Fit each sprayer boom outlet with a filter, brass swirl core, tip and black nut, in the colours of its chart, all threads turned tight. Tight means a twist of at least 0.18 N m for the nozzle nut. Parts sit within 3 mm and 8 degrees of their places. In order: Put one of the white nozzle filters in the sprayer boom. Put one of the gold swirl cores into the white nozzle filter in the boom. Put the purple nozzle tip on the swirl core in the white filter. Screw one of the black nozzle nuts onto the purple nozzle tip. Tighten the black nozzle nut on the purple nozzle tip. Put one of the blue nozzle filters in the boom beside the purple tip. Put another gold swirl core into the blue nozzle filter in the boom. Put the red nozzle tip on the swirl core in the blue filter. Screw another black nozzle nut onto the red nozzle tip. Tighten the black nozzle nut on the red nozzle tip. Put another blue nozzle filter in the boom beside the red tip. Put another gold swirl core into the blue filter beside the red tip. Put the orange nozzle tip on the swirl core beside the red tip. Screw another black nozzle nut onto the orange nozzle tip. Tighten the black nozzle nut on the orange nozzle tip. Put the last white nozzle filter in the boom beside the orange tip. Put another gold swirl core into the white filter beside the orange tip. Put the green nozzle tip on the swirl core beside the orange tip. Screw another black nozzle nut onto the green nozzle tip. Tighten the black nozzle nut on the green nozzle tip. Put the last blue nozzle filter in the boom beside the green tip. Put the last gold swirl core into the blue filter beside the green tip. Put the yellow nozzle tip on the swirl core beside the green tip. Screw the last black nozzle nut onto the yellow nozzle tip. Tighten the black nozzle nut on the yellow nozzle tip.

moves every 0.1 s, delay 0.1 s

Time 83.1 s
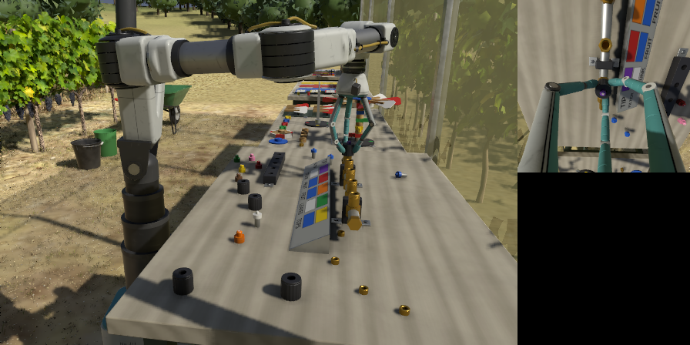C518 R561573522500600500420500559025t500481698i516507699m486513699e512506449

hold
hold
Rt501522492i464495485m521467485
hold
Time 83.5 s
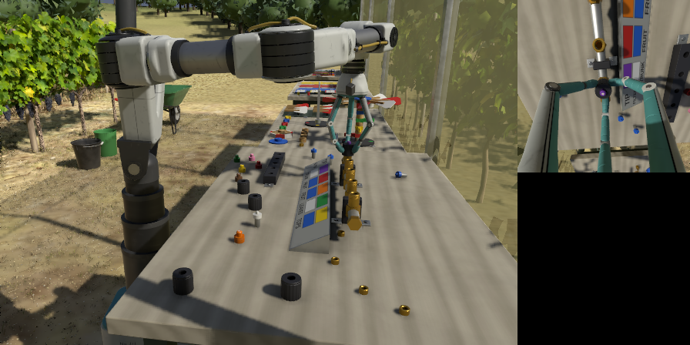C518 R561573522500600500430500571025t500481698i516507699m486513699e512506449

hold
R499499501500500500500t501521493i463495486m526474485
Rt501521493m527476486
hold
Rt501521493m528477486
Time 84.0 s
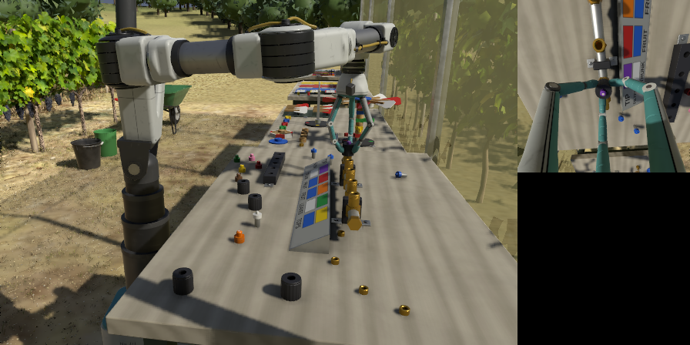C518 R561573522500600500429500571025t500481698i516508699m481508699e512506448

hold
Rt501521493m529478485
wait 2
R500499502500501500500t501517495i472491489m524483489
R500498502500502500500t500506498i488498497m509493497
Rt500499500i500501500m499500500
Rt500499500i500501500
Rt500498500i500502500m498500500
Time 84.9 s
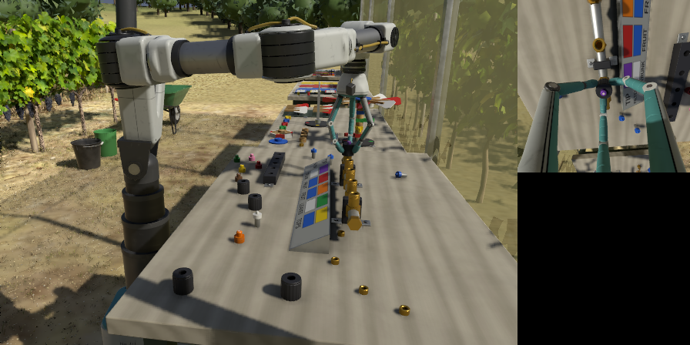C518 R562573522500600500430500572028t500480698i519508699m481510699e512506449

Rt500498500i500502500m498500500
Rt500495500i503504500m495503500
Rt500494501i505505500m495504500
hold
Rm499502500
